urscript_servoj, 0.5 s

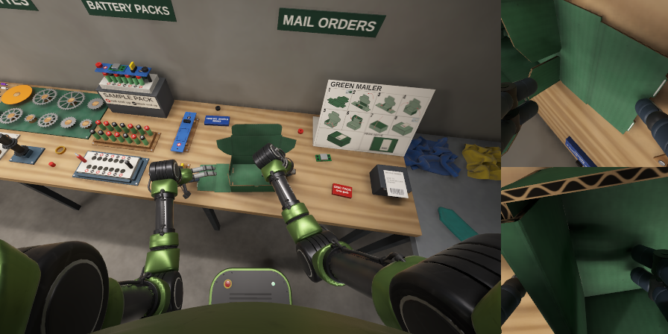R joints -21 11 80 -39 -94 -62, 556 -116 20, 26 4 -97, 4 100 5, 85, tips 0 -52 145, 12 50 146, -12 51 147. L joints 8 -4 101 1 -79 -82, 525 192 59, 42 -60 -68, -1 75 -66, 90, tips 0 57 145, 12 -51 146, -12 -51 146. Torso joints 749. Base. Head 0 60. Camera 95 1 878, 50 0 -87, 0 -100 0
servoj([-0.3740, 0.1983, 1.3881, -0.6830, -1.6452, -1.0900]) # right
rq_move(83) # right
set_thumb([0.000, -0.052, 0.145]) # right
set_index([0.012, 0.050, 0.146]) # right
set_middle([-0.012, 0.051, 0.147]) # right
servoj([0.1437, -0.0650, 1.7584, 0.0228, -1.3762, -1.4267]) # left
rq_move(72) # left
set_thumb([0.000, 0.057, 0.145]) # left
set_index([0.012, -0.051, 0.146]) # left
set_middle([-0.012, -0.051, 0.146]) # left
set_torso([0.749])
set_base([0.000, 0.000, 0.0000])
set_head([0.0008, 1.0498])

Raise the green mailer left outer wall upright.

servoj([-0.3915, 0.2096, 1.3328, -0.7114, -1.6357, -1.0558]) # right
rq_move(74) # right
set_thumb([0.000, -0.051, 0.146]) # right
set_index([0.012, 0.062, 0.148]) # right
servoj([0.1218, -0.0606, 1.8245, 0.0297, -1.4519, -1.4011]) # left
rq_move(109) # left
set_thumb([0.000, 0.041, 0.146]) # left
set_index([0.012, -0.050, 0.147]) # left
set_middle([-0.012, -0.050, 0.146]) # left
set_torso([0.748])
set_base([0.000, 0.000, 0.0001])
